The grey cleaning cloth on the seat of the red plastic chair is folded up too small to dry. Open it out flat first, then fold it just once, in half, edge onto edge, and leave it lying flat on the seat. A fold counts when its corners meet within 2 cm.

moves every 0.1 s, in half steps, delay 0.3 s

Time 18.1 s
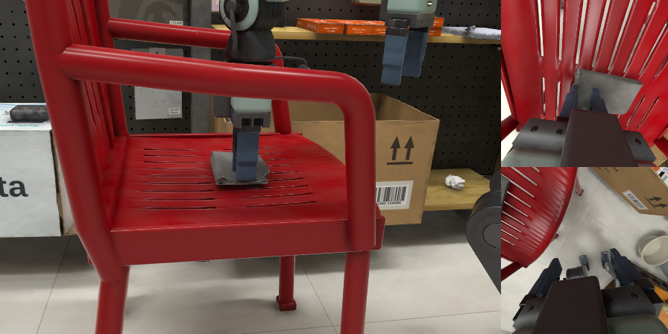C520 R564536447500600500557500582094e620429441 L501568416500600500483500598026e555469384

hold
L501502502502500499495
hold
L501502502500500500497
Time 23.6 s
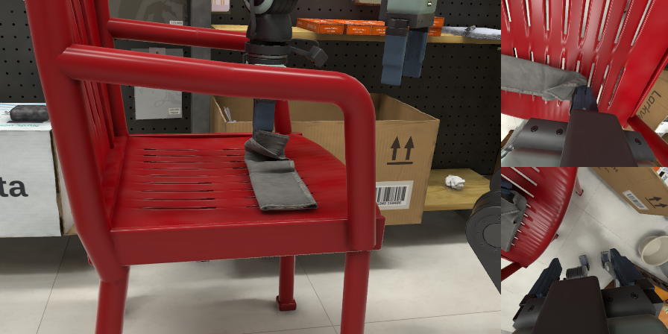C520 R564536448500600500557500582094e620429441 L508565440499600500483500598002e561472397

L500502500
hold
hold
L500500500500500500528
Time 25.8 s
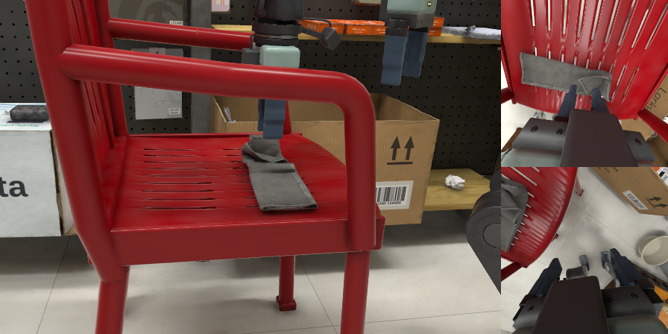C520 R564536448500600500557500582094e620429441 L510555426499600501482499598030e560455387

L500500500
hold
L500502500500500500470
L504508499502502499500
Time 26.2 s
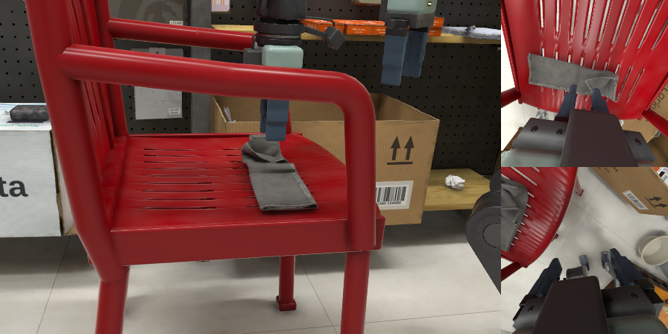C520 R564536447500600500557500582094e620429441 L511555423500600500482500598030e560454385

L509518497503504501500
L513536494504504501500
L515552493504504501500
L511564494504504501500
L508564497
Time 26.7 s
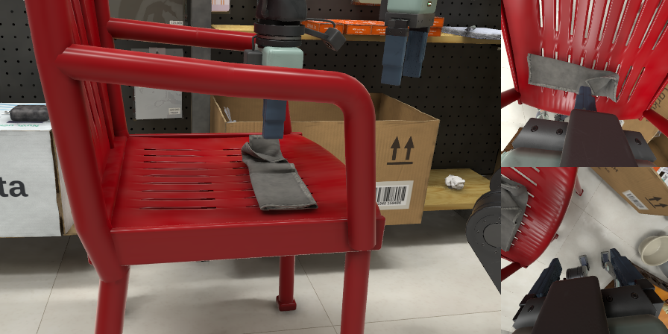C520 R564536448500600500557500582094e620429441 L511556423500600501483499599000e560454385

L504556499
L500540500
L499526498
hold
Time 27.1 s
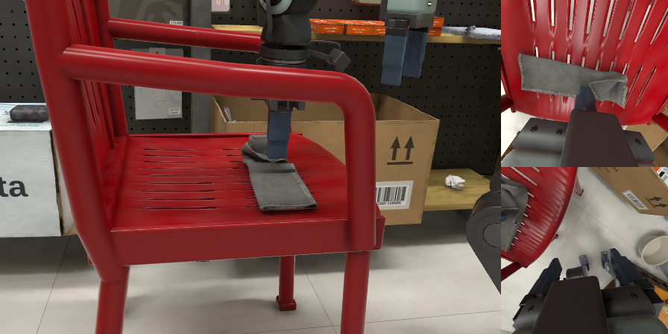C520 R564536448500600500557500582094e620429441 L513564422500600503485497599000e559457385

hold
hold
hold
hold
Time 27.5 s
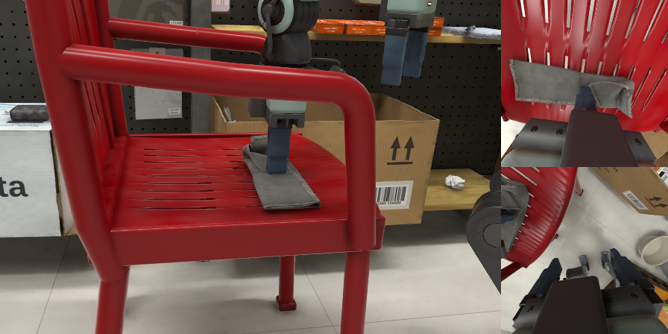C520 R564536447500600500557500582094e620429441 L513569422499600503486497599000e558461385

hold
L499502515500500500540
L495502529500500500540
L494500544500500500540
L493502549500500500540
L492502553500500500540
L494502551500500500525
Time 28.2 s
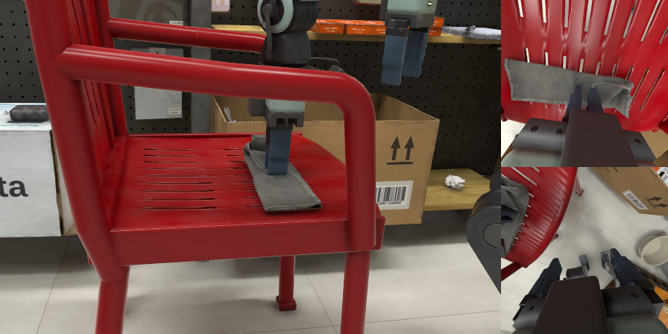C520 R564536447500600500557500582094e620429441 L513569423499600504486496599030e558461386

L496502539
L497500524
L500488513500500500500
L500472506500502500500
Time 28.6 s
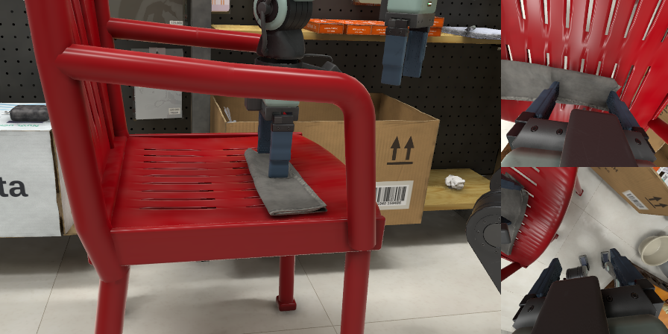C520 R564536447500600500557500582094e620429441 L512568430499600503486497599094e559465390

L501448502497514499500
L499428498496530499500
L501428496494556500500
L500438494496578501500
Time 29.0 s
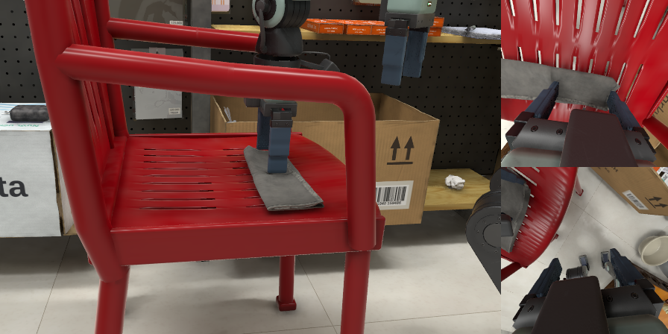C520 R564536448500600500557500582094e620429441 L511567433499600503486497599094e559466392

L502454493498594501500
L502464493497602499500
L500470494500604500500
L500474494498604501500
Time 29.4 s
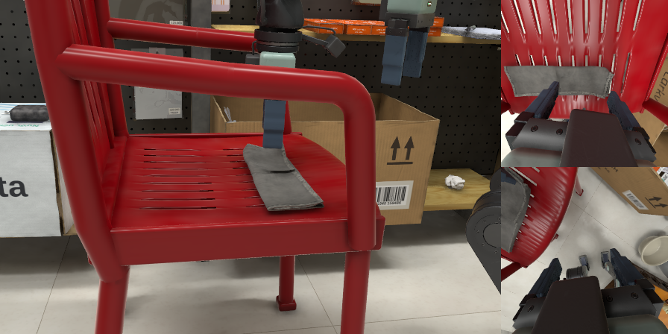C520 R564536448500600500557500582094e620429441 L511557433500600500507500600094e560460391

L500476494500604500500
L501478496500604500500
L500480494500602500500
L501480496500596500500
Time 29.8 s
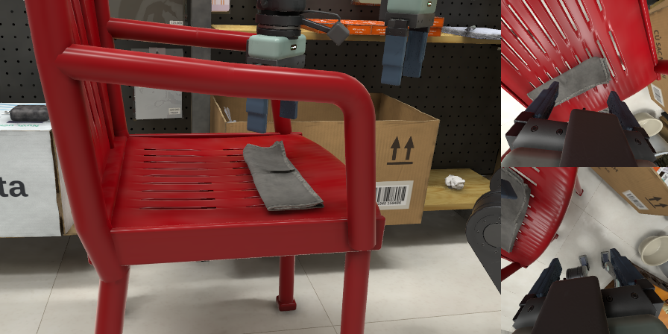C520 R564536448500600500557500582094e620429441 L512552432500600500556500583094e560457387

L501484496500578500500
L501488497500560500500
hold
L499496498498520501500
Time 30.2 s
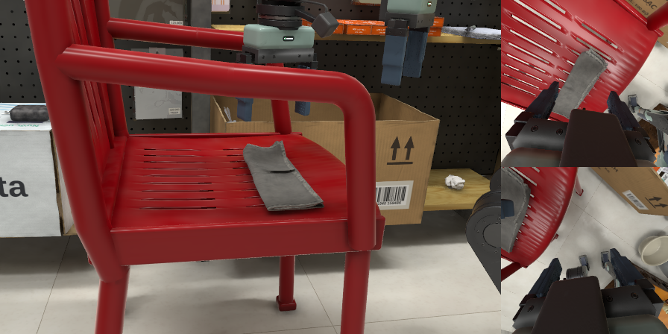C520 R564536448500600500557500582094e620429441 L512549431500600500590500543094e559456384

hold
hold
hold
hold
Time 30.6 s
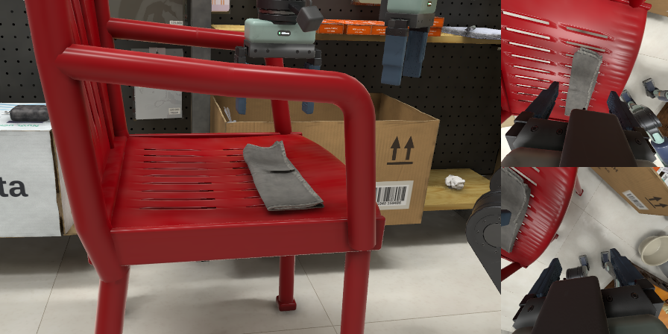C520 R564536447500600500557500582094e620429441 L512548431500600500598500519094e559455383

L501514496500500500460
L501530491500500500460
L501560483500500500460
L501582478500500500465
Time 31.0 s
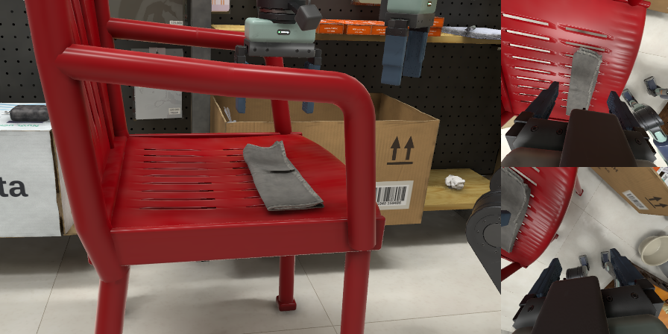C520 R564536447500600500557500582094e620429441 L512548431500600500598500517094e559455383

L500596481
L500596487e483562499
L500580494e486556503
L499560498
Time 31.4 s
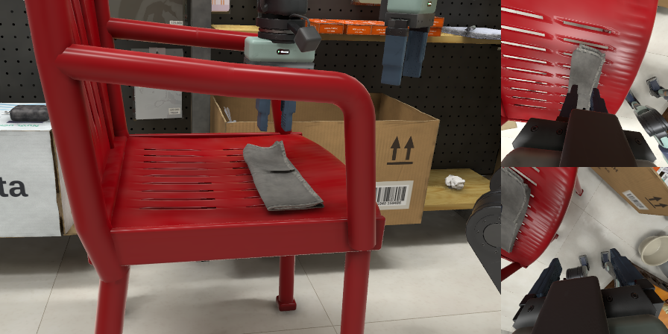C520 R564536448500600500557500582094e620429441 L512556429500600500598500517026e558458383

L500536500
hold
L500508500
hold
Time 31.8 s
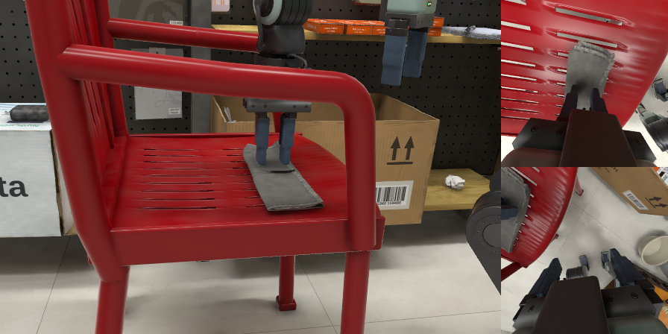C520 R564536447500600500557500582094e620429441 L512568427500600500598500517026e556466383

hold
L500502500500500500495
hold
hold
L500502500500500500495
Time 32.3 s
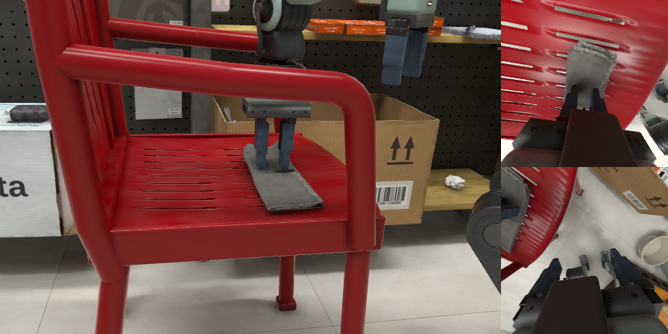C520 R564536447500600500557500582094e620429441 L512569427500600500598500517026e555468383

hold
L500502500500500500495
hold
L500502500500500500497
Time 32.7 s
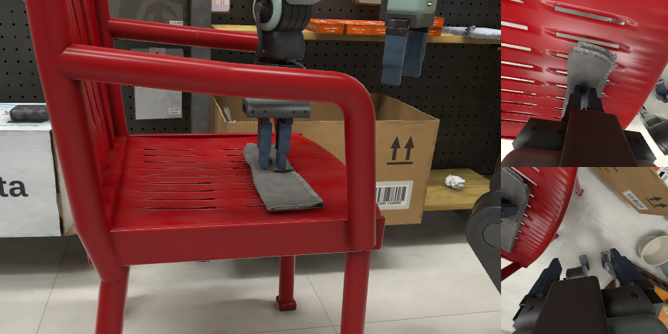C520 R564536447500600500557500582094e620429441 L512569427500600500598500517017e555468383

hold
L500502500500500500497
hold
L500502500500500500497
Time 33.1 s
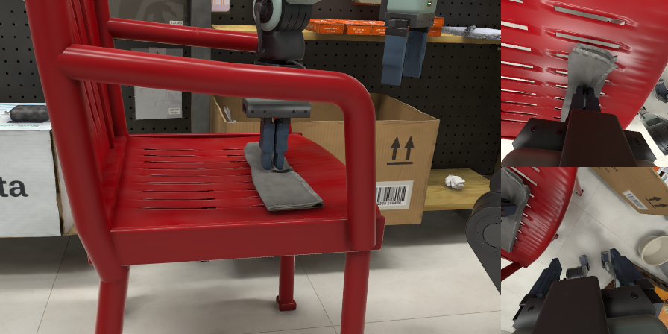C520 R564536447500600500557500582094e620429441 L512569428500600500598500517009e555468383

hold
hold
L502502499500500500505
hold
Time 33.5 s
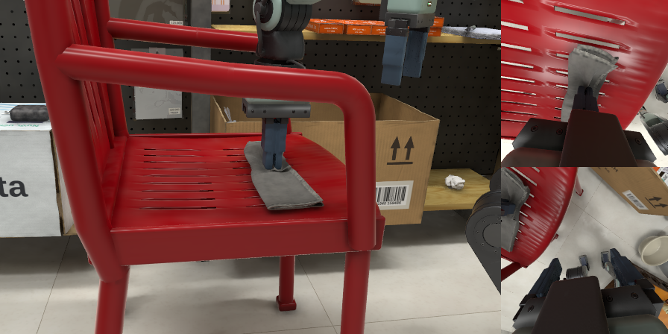C520 R564536447500600500557500582094e620429441 L512569428500600500598500517003e556468383

hold
hold
L500502500
hold
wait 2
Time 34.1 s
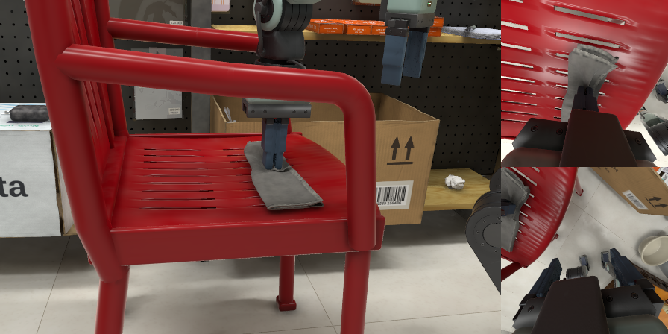C520 R564536447500600500557500582094e620429441 L512569427499600500598501517003e556468383

L500502500499500498523
hold
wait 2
L502496499
L502484499
